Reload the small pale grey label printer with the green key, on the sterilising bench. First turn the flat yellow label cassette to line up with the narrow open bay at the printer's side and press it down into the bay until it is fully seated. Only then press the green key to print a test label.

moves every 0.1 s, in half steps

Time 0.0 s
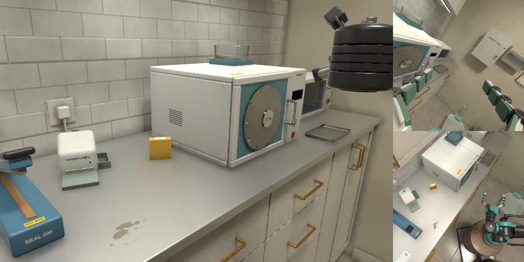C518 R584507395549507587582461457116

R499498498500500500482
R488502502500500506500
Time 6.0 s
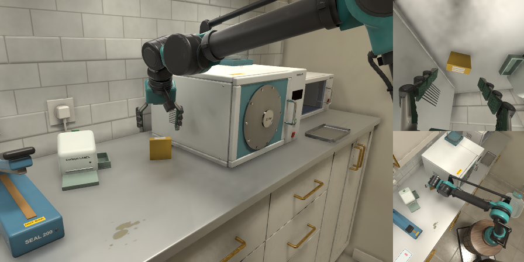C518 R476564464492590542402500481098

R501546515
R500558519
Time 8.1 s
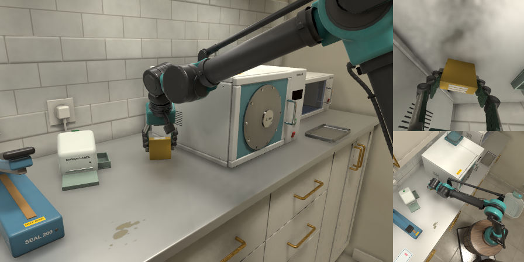C518 R476581469492590542402500481069

R492460496500482500500
R485450495500472500500
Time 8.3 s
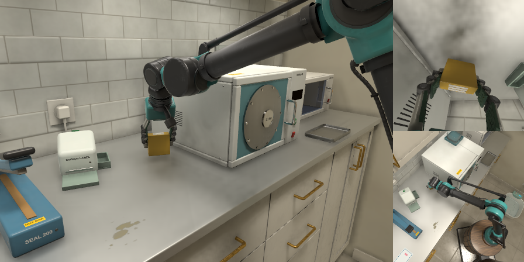C518 R474576469489591541404501472069

R480452492501466502500
R476464492501464502500
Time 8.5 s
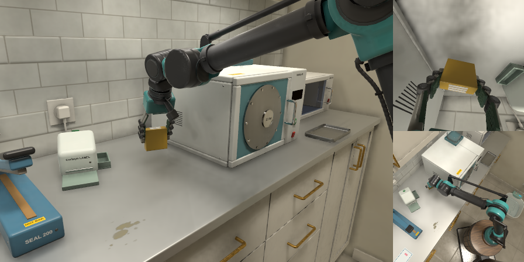C518 R472572468485591539407501462069

R472476493501464502500
R471488491500464500500
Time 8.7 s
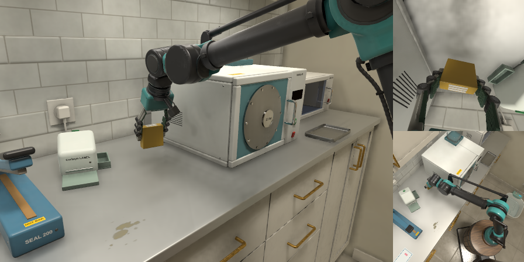C518 R468569467478590536415500447069

R471494491500464500500
R469496492501462502500
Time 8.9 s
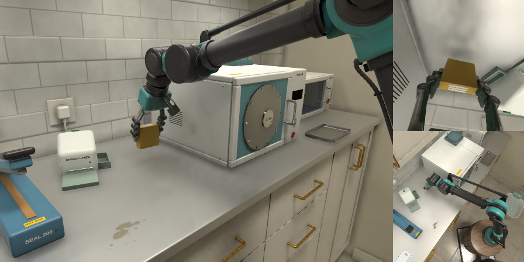C518 R466569467474591534421501439069

R469496492501462502500
R471496491500464500500
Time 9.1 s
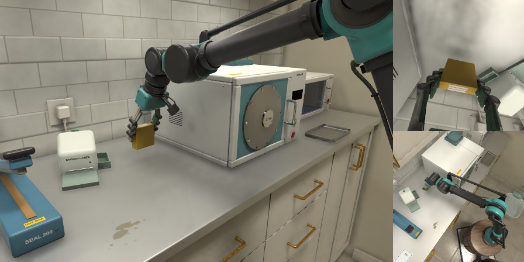C518 R461569466468590529433500426069

R473496490500464500500
R471496491498464501500
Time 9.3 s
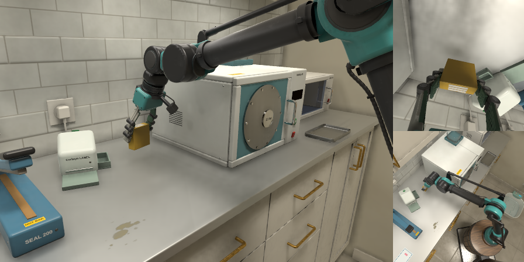C518 R458569465465591524444501417069

R471496489498464501500
R471496489501464502500
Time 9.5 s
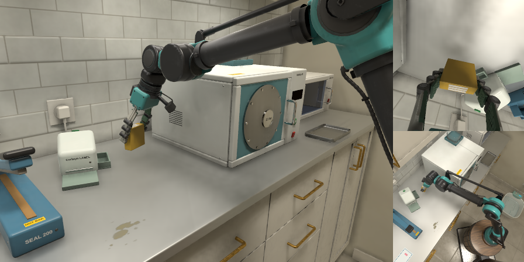C518 R454569464462591519456500410069

R471496491501464502500
R473494490500464500500
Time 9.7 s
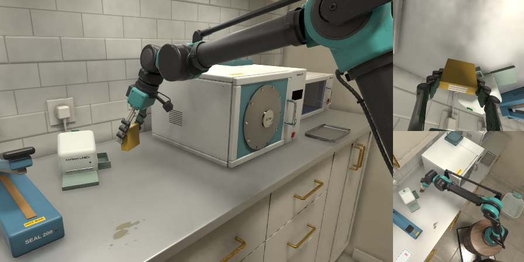C518 R451569463460590514469500405069

R471494491500464500500
R471496491498464501500
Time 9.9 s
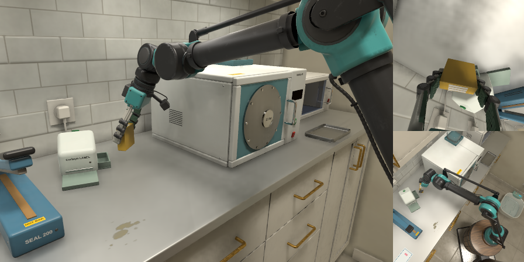C518 R449569462459591510478500402069

R471496491498464501500
R473496490501464502500
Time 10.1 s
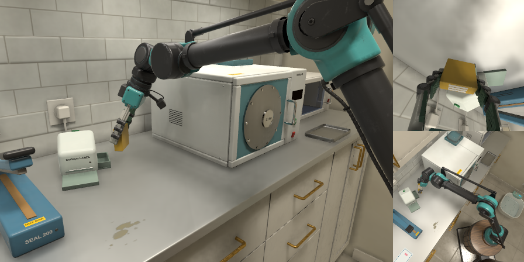C518 R444569461458591502496500400069

R471496491501464502500
R471496491500464500500
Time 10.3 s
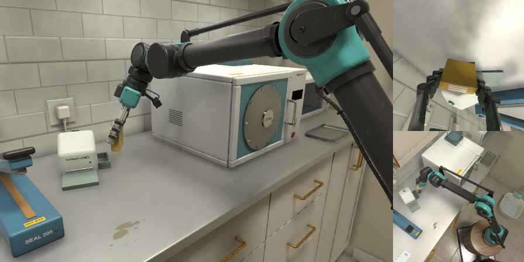C518 R442569461457590498506500400069

R471496491500464500500
R475496490500466500500
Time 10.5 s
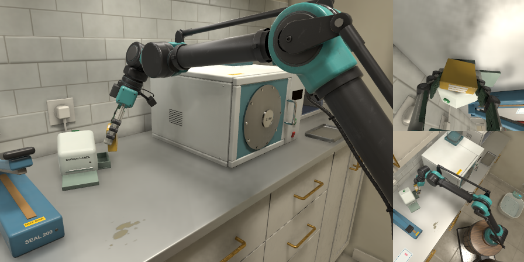C518 R438569460459591490523500403069

R478496491500470500500
R485496493501480502500
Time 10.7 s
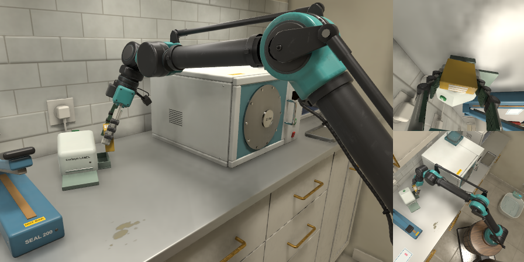C518 R435569459460591486533500406069

R492496494501488502500
R497496497
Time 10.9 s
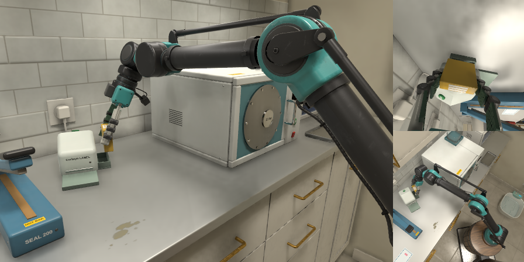C518 R435569459460590485536500407069

R499496498498498501500
hold
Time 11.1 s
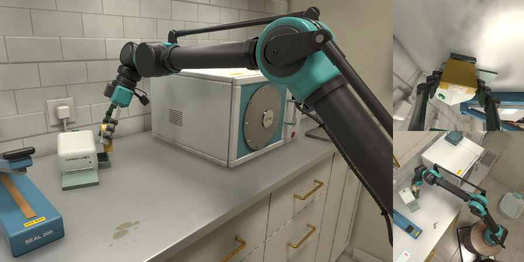C518 R434569459460590484536500407069

R502496499500500500500
hold
hold
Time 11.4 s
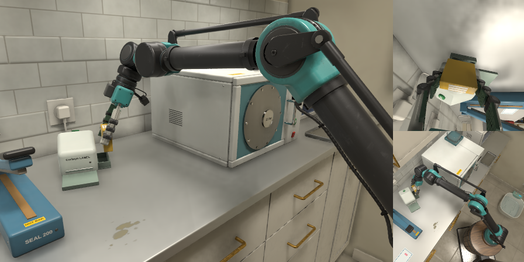C518 R434569459460590484536500407069

hold
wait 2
R492502488
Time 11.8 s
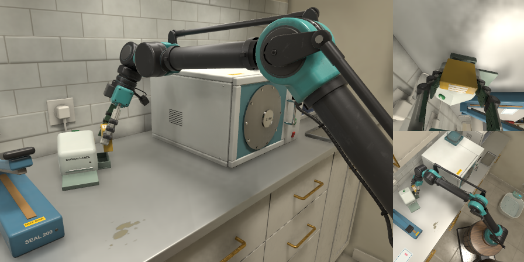C518 R434569459460590484536500407069

R482508479
R482512481502498499500
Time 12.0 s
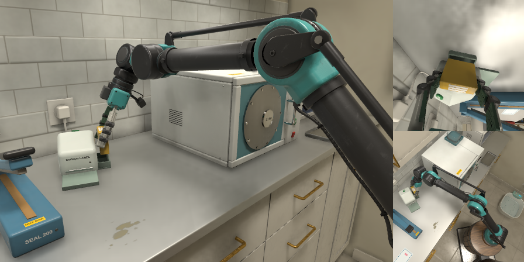C518 R432571456460590484537500407069

R492514490
R498518494
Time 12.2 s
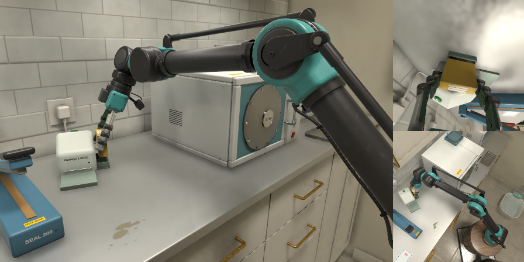C518 R431573456461591485537500407069

R501520496
R501520497
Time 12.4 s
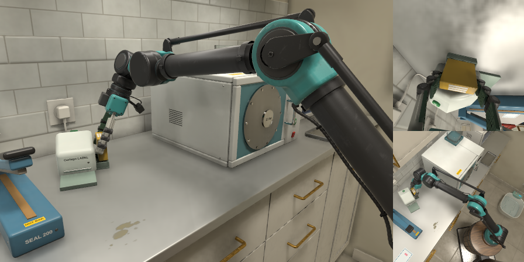C518 R431575456460591485537500407069

R502522499
R502528499
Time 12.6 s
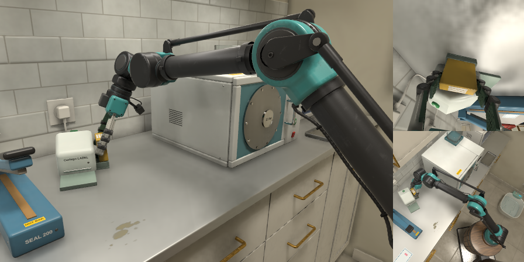C518 R431576455460591484537500407070

R502534499
R502528499
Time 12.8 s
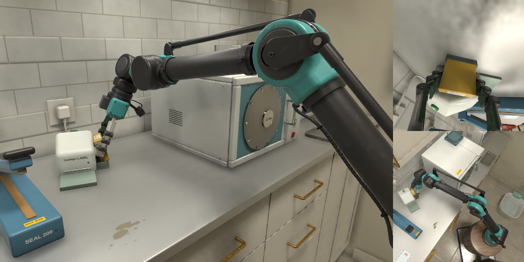C518 R431577455459590485537501407070

R500524500
hold
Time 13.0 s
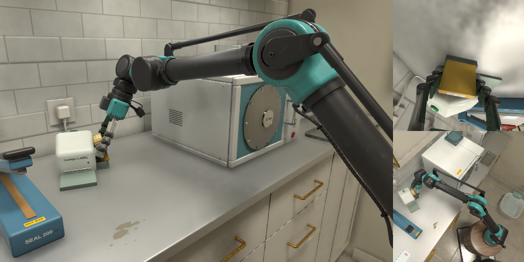C518 R431578455459590484537500407069

hold
R502506499
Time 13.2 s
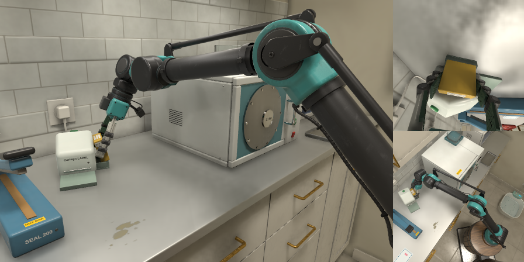C518 R431578455460590484537500407069

R501492497499500503500
R501486497497500510500
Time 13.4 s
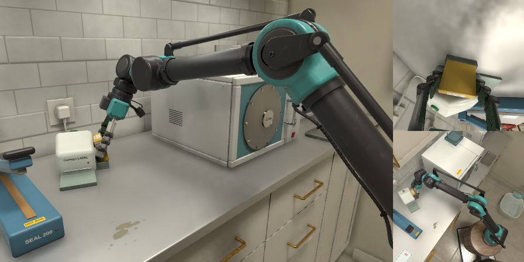C518 R431577455458589484537500407069

R501482497493500517500
R504482499490500520500
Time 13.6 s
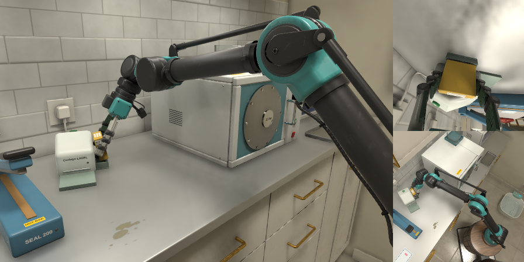C518 R431576455452586481537500407069

R502484499491500522500
R502488499494500519500
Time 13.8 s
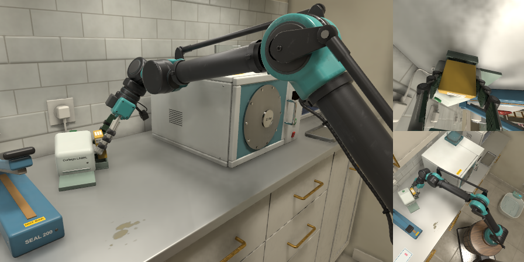C518 R431575455447582479537500407069

R501490497496500512500
R501492497498500505500
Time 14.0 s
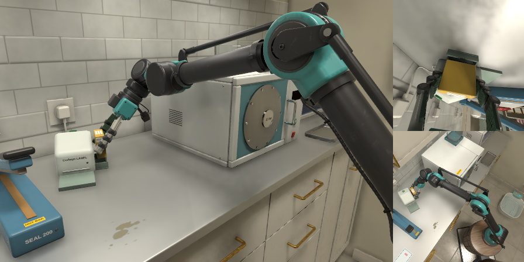C518 R431574455443579478537500407069

hold
hold
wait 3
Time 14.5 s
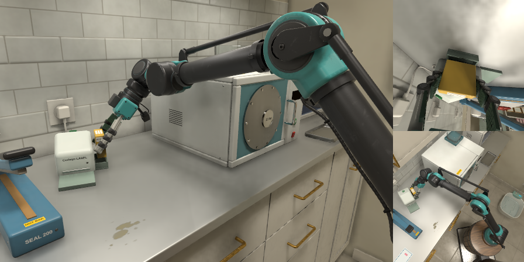C518 R431574455442579478537500407069

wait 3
R499498496
R495500493499500503500
